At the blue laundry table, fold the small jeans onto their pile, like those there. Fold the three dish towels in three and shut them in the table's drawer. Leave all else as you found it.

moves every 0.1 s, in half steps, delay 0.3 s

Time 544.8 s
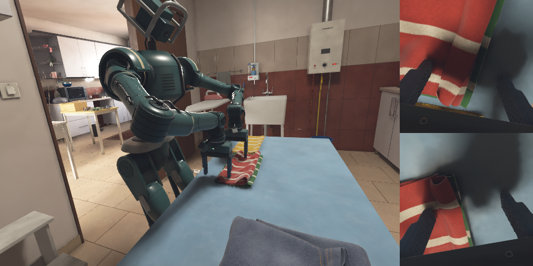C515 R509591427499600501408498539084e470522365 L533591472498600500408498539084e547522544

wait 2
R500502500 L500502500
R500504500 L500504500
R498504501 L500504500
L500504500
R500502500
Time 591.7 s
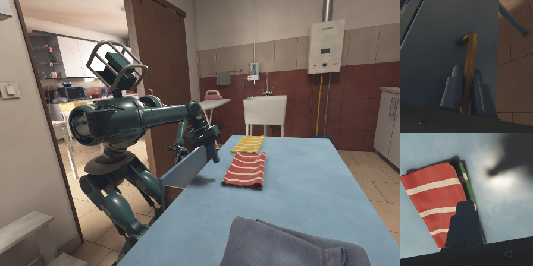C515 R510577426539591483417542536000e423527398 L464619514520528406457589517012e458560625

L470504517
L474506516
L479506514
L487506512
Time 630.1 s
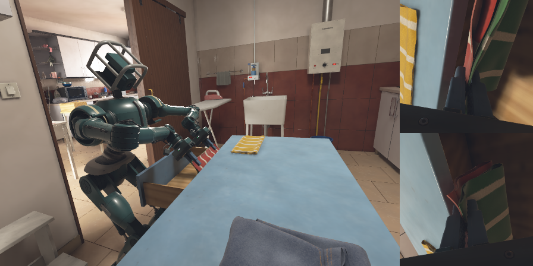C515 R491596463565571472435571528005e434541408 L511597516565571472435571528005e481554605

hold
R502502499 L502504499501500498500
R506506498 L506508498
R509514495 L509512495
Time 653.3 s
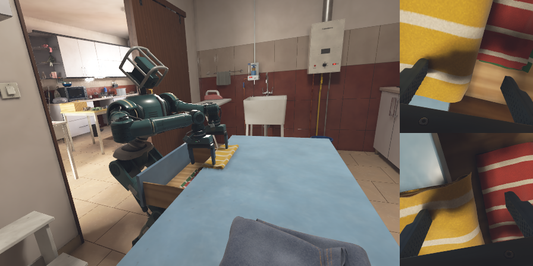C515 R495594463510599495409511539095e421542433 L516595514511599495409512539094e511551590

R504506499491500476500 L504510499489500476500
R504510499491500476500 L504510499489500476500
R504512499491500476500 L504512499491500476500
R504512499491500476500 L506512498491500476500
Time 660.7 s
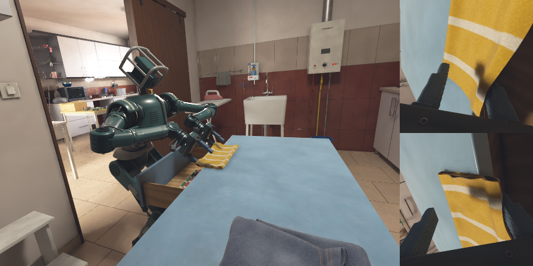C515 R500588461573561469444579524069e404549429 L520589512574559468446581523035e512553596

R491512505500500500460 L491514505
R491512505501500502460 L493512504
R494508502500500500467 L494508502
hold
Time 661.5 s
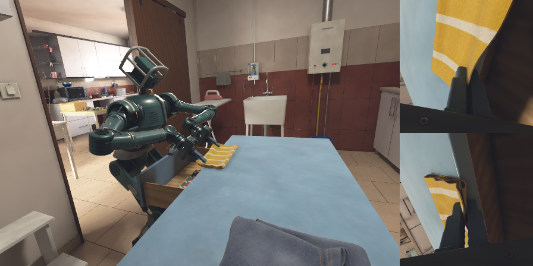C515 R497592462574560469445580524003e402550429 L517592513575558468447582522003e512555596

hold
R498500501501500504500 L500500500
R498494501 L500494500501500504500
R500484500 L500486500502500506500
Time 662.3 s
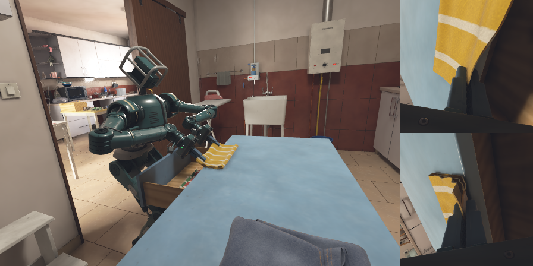C515 R497589462572562469443579524003e402549428 L517589513573561468444580524003e512554596

R498466501501500504500 L498468501502500506500e501482496
R496466501502500506500 L496466501504500505500e501484496
R494468502502500508500 L494468502504500507500e501484496
R493468504502500508500 L492468502502500508500e501480498
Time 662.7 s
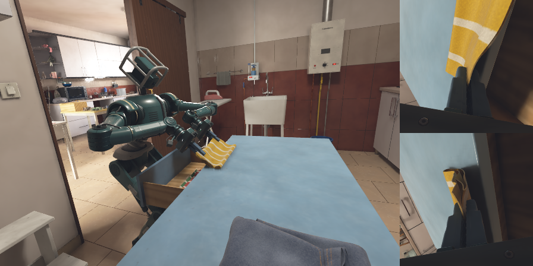C515 R497581462571564470441577525003e402545428 L517582513571564470441577525003e513549596

R491468505502500508500 L490468503502500508500
R489468505505500509500 L487468506505500509500
R487468504505500509500 L485470507505498509500
R483470505503500510500 L483468507503498510500
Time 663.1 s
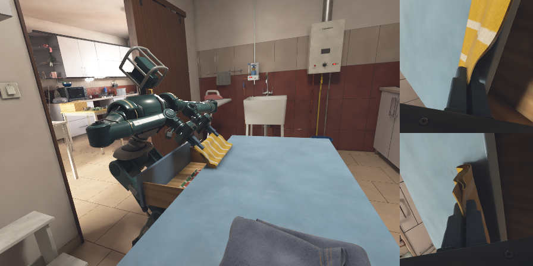C515 R495574463567568471437573526003e403542428 L516575514567568471437573527003e513545595

R480472508503500510500 L481472508503500510500e502472499
R478484511 L478486509e501464502
R476502509501500504500 L476502511503500503500e501466504
R481518506 L482516510e498472501
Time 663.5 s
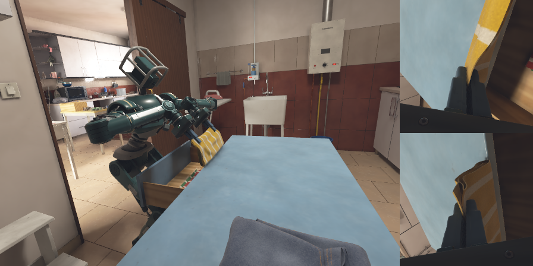C515 R491568464562574473432568528003e403538428 L512568516562574473432567529003e513540594

R489526505 L489526505500500500500e498490501
R494532502e491508497 L496532501
R498532499499500498500 L498532501498500499500
R498536499499500496500 L498536499
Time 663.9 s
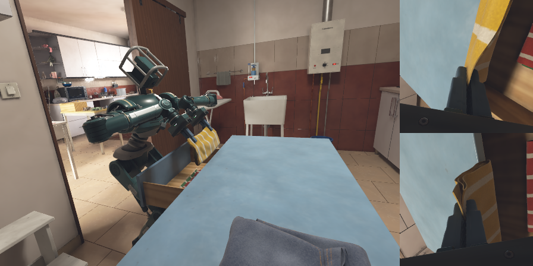C515 R487570466561575474431566529003e402539428 L508571517561575474432567530003e513535595

R498538499 L499538498499500498500
R499534498499500498500 L499536498499500496500
R500534500499500498500 L500534500
R500536500499500498500 L500534500
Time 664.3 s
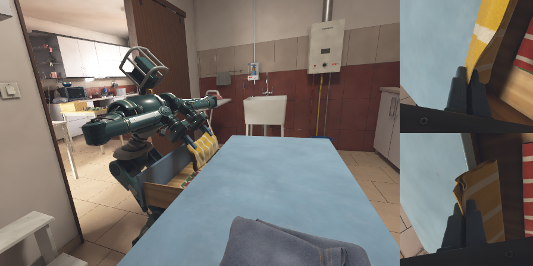C515 R487578466562574473432568528003e400541428 L508579517562574473432568529003e513539594

R500534500 L502534499
R502534499 L502534499499500498500
R501534498499500498500 L501534498
R501534498 L503534497
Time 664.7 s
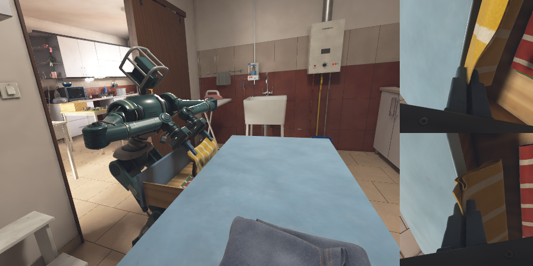C515 R487586466563573473433569528003e399545428 L507586517563573473433569529003e513543594

R504534499 L504534499
R504532499 L504530499
R502526499 L504526499499500498500
R502518499 L502520499
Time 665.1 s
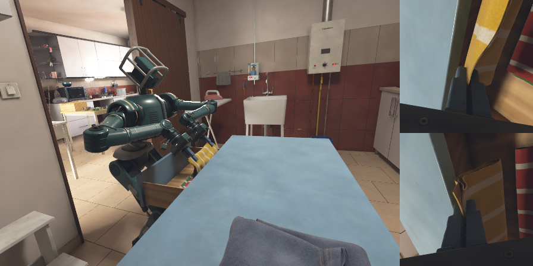C515 R488593465564572473434570528003e399548428 L508594516564572473434569529003e513547594

R502514499 L502514499
hold
hold
hold
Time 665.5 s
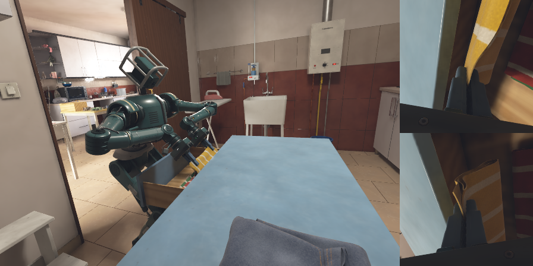C515 R488598465564572473434570528003e400550428 L509598516564571473434570528003e512550594

hold
hold
R499500498
hold
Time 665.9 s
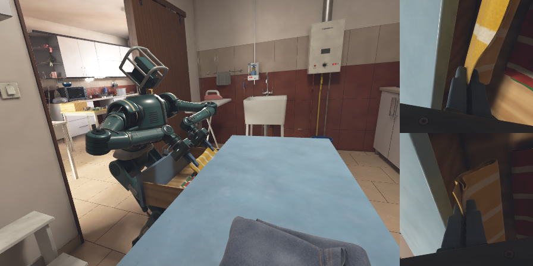C515 R488598465564572473434569528003e399550428 L509599516564572473434570528003e512550594

hold
hold
hold
hold
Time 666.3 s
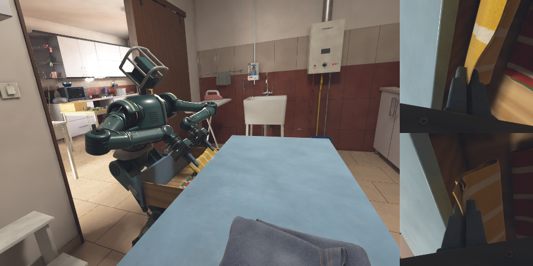C515 R488598465564572473434570528003e399550428 L509599516564572473434570528003e512550594

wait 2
R500504500499500498500 L500504500
R502508499 L502510499
R504514499 L504514499
R504518499 L504518499
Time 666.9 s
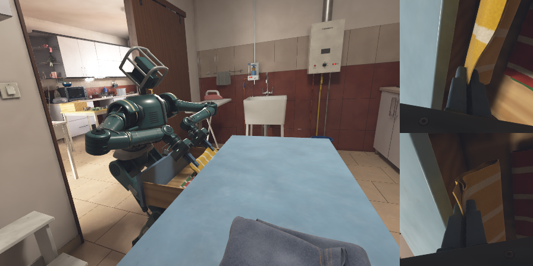C515 R488598465564572473434570528003e399550428 L509599516564572473434570528003e512550594

R502522499 L502522499499500498500
R502524499499500498500 L502524499
R502526499 L502526499
R501528502e504506501 L500526500
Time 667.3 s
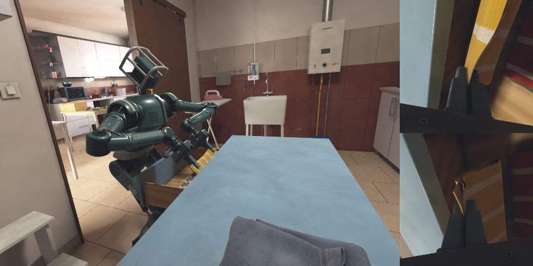C515 R489601465565571472434570528003e400552429 L509602516564571473434570528003e512552594

R497526503e504502501 L496526501
R494524502 L494526502
R490524503501502502500 L490524503
R485524507501502504500 L487524506501500504500
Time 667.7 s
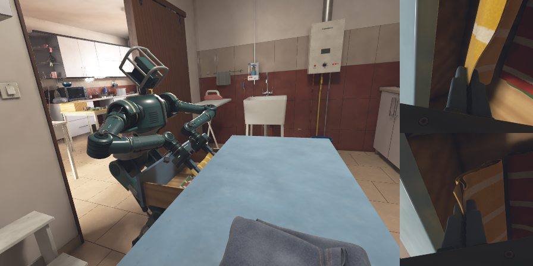C515 R489607465565571472435571527003e400553429 L510608516565571472435571528003e511555594

R483522507502500506500 L483522507502500506500
R481522508504500505500 L483520507502500506500
R481520508504500505500 L481520508504500505500
R481520508502500506500 L482522510504500505500e496508495
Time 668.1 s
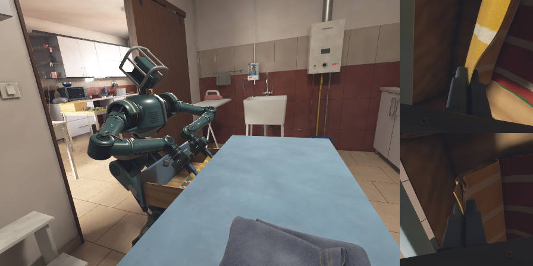C515 R487612466564572472434570528003e400555429 L507613517564572473434569528003e511558594

R481520508502500508500 L482522510502500508500e498506499
R481520508504500507500 L481520508502500508500
R480520508504500507500 L481520508502500508500
R480520508502500508500 L480518508504500507500
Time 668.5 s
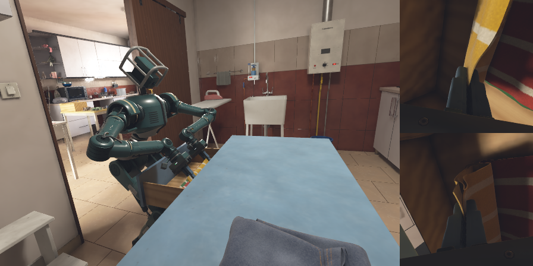C515 R483617467561575473431566530003e399556429 L503618519561575474431566530003e510560593

R480518508502500506500 L480518508504500507500
R480518508502500506500 L480518508502500506500
R480518508502500508500 L480518508502500506500
R480516508502500508500 L480518508502500508500
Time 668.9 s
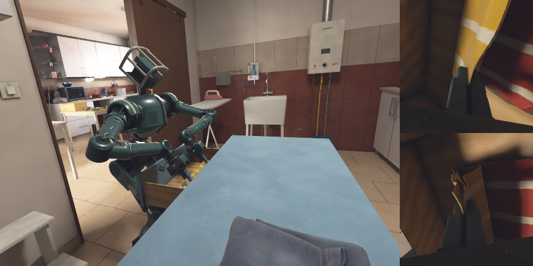C515 R478621469557579475428562531003e398557430 L499622520557579476428561531003e509563593

R480516508504500507500 L478518509504500507500
R480516508504500505500 L478516511504500505500
R480514508502500506500 L480514508502500506500
R481512508502500506500 L483512507502500506500
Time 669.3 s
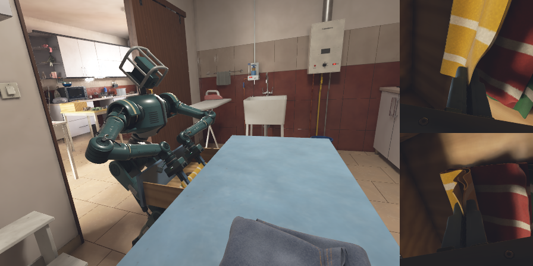C515 R474625471553582477425558532003e397558430 L494626522553582477425557532003e508566593

R487510506 L489510505
R490506503501500504500 L492506502501500504500
L494502502501500502500
hold
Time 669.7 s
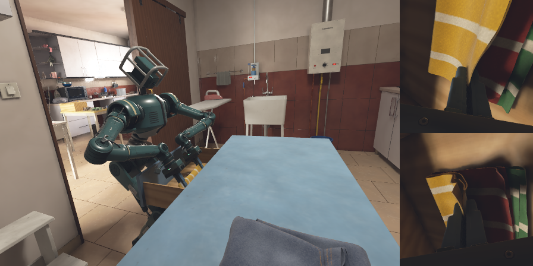C515 R470628473550584478423554533003e397559430 L490629524550584479423554533003e508568594

hold
hold
hold
R500502500 L500502500
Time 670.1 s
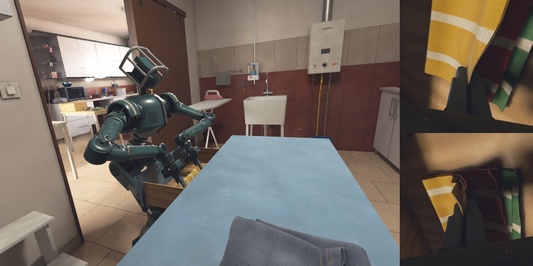C515 R469628473549585479422553533003e396559430 L490629524549585479422553533003e507568594

R498504501 L498502501
R496504501 L498502501
R496504501 L496502501
L496504501
R498502501
hold
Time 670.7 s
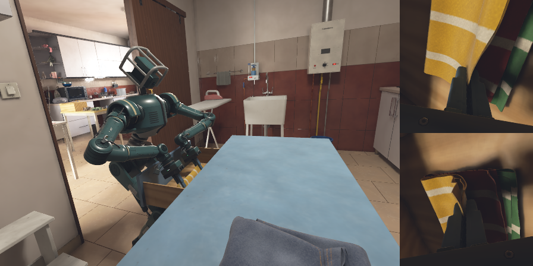C515 R469629473549585479422553533003e396559430 L489629525549585479422553533003e507568594

hold
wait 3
R500500500500498500517 L500500500500500500517
hold
hold
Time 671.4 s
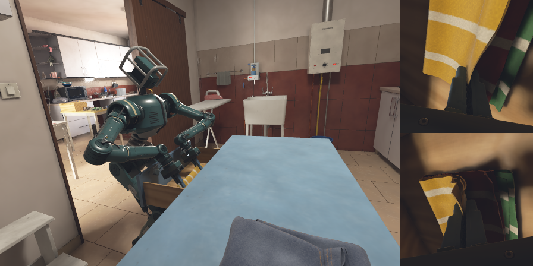C515 R468629473549585479422553533003e396560430 L489630525549585479422553533003e507569593

hold
hold
hold
hold
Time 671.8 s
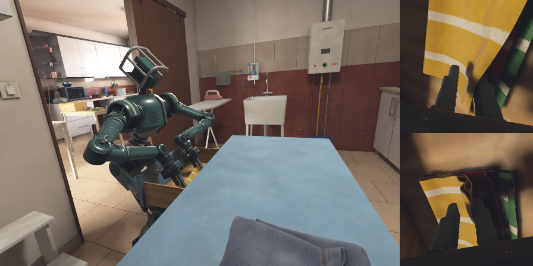C515 R468629473549585479422553533020e396559430 L489630525549585479422553533020e507569593

R497500503 L496500501501500502500
R493498504502502501500 L492498502501500504500
R491498505504502505500 L490498503502500508500
R489496503504500507500 L489498505503500510500
R487498506505500511500 L487498506503500511500
R487498506506500513500 L487498506505500511500
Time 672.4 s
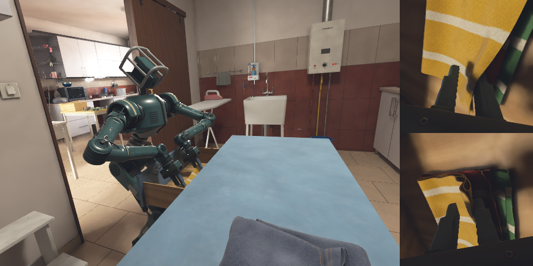C515 R467629474547586480421551534020e396559430 L488630525546586480421550534020e507569594

R489500505504500513500 L489498505506500513500e504490501
R489500503504500513500 L489500505506500513500
R489498505507500515500 L489500503506500513500
R489498503507500515500 L489498503505498515500
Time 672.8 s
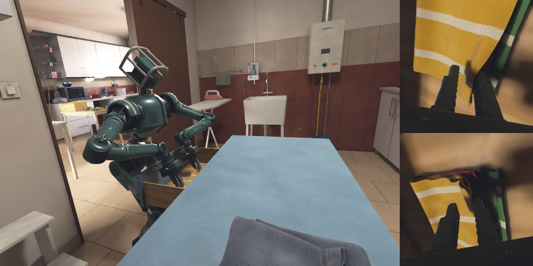C515 R464629475540590483417543536020e396558429 L485629526538591483417542536020e508568595

R489498503506500513500 L489496503505498515500
R491496505504500513500e512490498 L489498505506500513500
R491496505503500511500e512488498 L491498505505500511500
R493496504505500511500 L493498504505500509500
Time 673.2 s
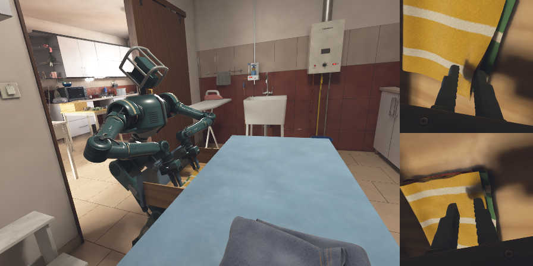C515 R462628476530595488413532538020e397556429 L482629527529595487412531537020e508567595

R492498502505500509500 L494498502502500508500
R496498501502500506500 L496498501502500506500
hold
hold
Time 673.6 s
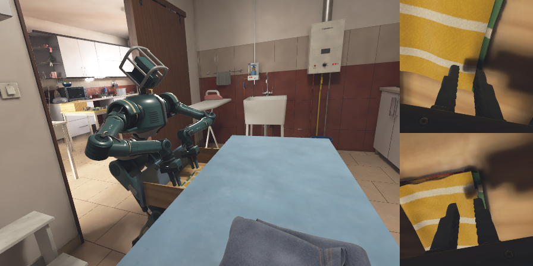C515 R460627477522597491411524539020e399555429 L481628528522597490411524538020e508567596

hold
R500490500500500500540 L500488500501500502500
R500478500501500502540 L500476500
R499464496501500502540 L502462499502500501500
R502452493501500502540 L504452499503500503500
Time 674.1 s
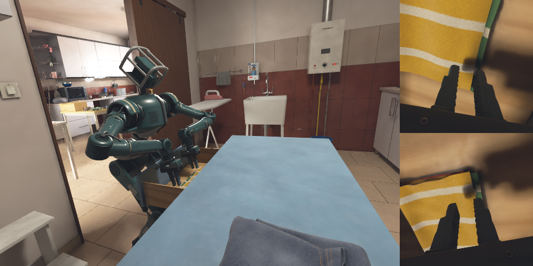C515 R460627477521597491411523539020e399554429 L480628528520597491410522538020e508567596

R503444491501500502540 L502446501
R505440490501498502540 L504446501501500504500
R504438484501498502540 L504450501502500506500
R504440480501500502540 L504456501504500505500
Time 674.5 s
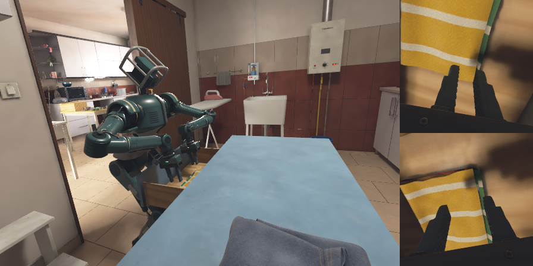C515 R460618476520598492410522539052e397550428 L481619528518598492410520538020e510562596

R505442475501500502535 L504460501504500505500
R506444471501500502500 L504460501502500506500
R505444467 L505462503502500506500
R505446463501502502500 L504464501502500506500
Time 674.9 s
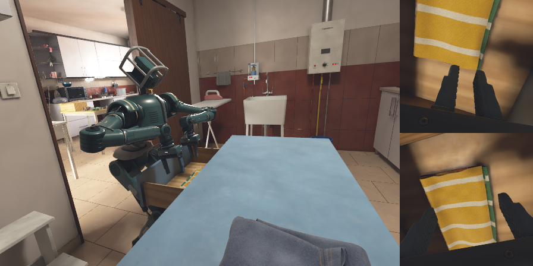C515 R461605473519598492410520538088e394545427 L482608529515599494409516539020e511557596

R506446457 L504468501504500505500
R506448452501500502500 L503472503504500505500
R507450448 L502474501502500506500
R507454446 L504478501502498506500
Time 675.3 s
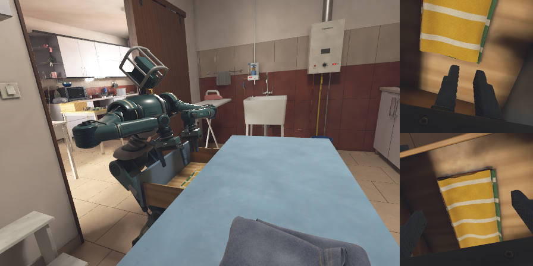C515 R462593465517598493410519539110e389541427 L483600529511599495409512539020e512554596

R505460448 L505486503502500506500
R506466452501500502500 L503492503501500504500
R505474463 L502496501501500504500
R505482474
